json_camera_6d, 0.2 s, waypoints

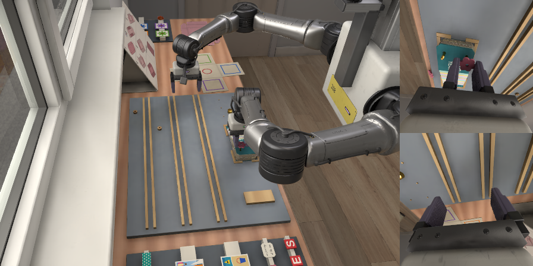R -54 -178 1370, -3 75 66, -99 6 -11, 88. L 138 27 1188, -3 75 66, -99 6 -12, 27. Base. Camera 894, 3 -75 -66
{"right": {"position": [-0.054, -0.178, 1.370], "rotation": [0.128, 0.661, -0.739, -0.991, 0.065, -0.113], "gripper": 0.088}, "left": {"position": [0.138, 0.027, 1.188], "rotation": [0.130, 0.660, -0.740, -0.991, 0.063, -0.118], "gripper": 0.027}, "base": [0.000, 0.000, 0.000]}

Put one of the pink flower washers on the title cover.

{"right": {"position": [-0.054, -0.178, 1.370], "rotation": [0.125, 0.660, -0.741, -0.992, 0.063, -0.112], "gripper": 0.088}, "left": {"position": [0.137, 0.029, 1.190], "rotation": [0.129, 0.660, -0.740, -0.991, 0.063, -0.117], "gripper": 0.019}, "base": [0.000, 0.000, 0.000]}
